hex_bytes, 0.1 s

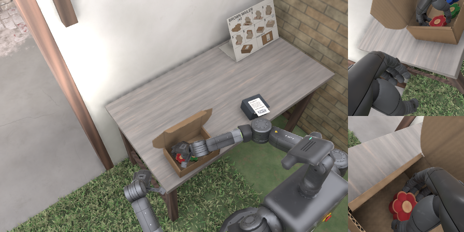R -8 1342 685, 0 100 0, -80 0 60, 55, tips 15 10 124, 21 78 125, 4 84 125, -13 76 121, -28 90 109. L -161 1242 497, 0 100 0, -7 0 -100, 40, tips 15 -19 124, 21 -74 125, 4 -74 126, -12 -75 121, -28 -77 109. Base. Camera 2153, -3 81 58, 100 3 0

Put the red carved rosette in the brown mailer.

7FA80681C80080080092880D7B380080D8268007F381A8007F380080080080080080080080080080080095A800800800800800800800800800800800800800800800800800800
